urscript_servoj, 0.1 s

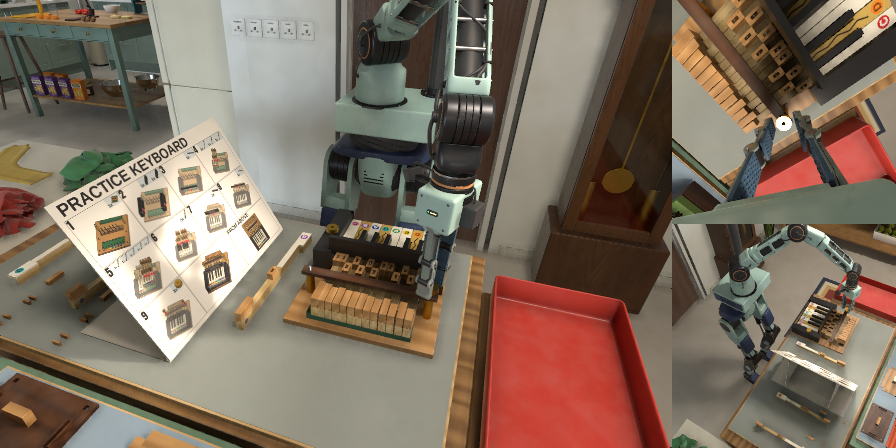R joints -41 53 -24 80 22 51 122, 563 250 109, 2 -3 -100, -94 34 -3, 34. Torso joints 437. Base. Camera 1150 294 579, -79 -30 -54, -35 94 0
servoj([-0.7133, 0.9304, -0.4117, 1.3991, 0.3781, 0.8846, 2.1343])
rq_move(192)
set_torso([0.437])
set_base([0.000, 0.000, 0.0000])

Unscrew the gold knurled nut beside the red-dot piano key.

servoj([-0.7131, 0.9302, -0.4114, 1.3994, 0.3782, 0.8844, 2.1353])
rq_move(234)
set_base([0.000, 0.000, -0.0002])
